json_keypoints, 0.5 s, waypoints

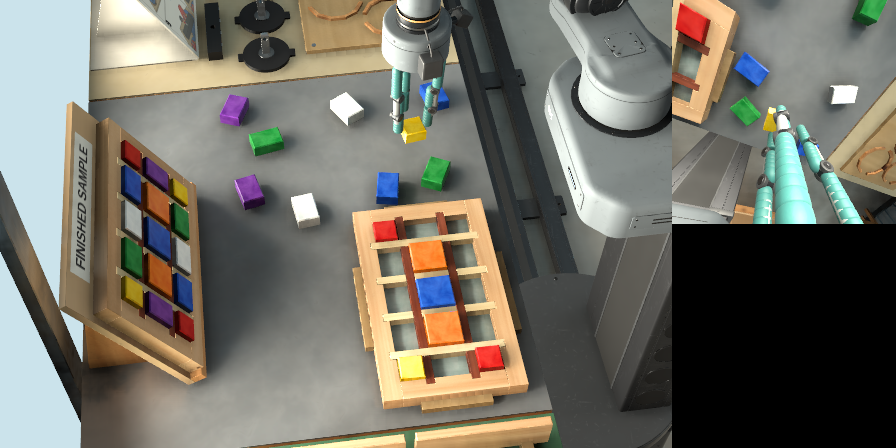R 360 -98 82, 3 2 -100, 94 -33 2, 40. Base. Camera 590 1051 1351, -5 -60 -80, -99 12 -2
{"arm": {"points": [357.3, -100.0, 201.5, 332.1, -88.0, 81.0, 388.8, -107.7, 82.2]}, "base": [0.0, 0.0, 0.000]}

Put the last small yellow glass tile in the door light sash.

{"arm": {"points": [313.7, 21.0, 198.5, 299.6, 42.8, 78.4, 346.7, 17.3, 80.1]}, "base": [-0.1, 0.1, 0.000]}
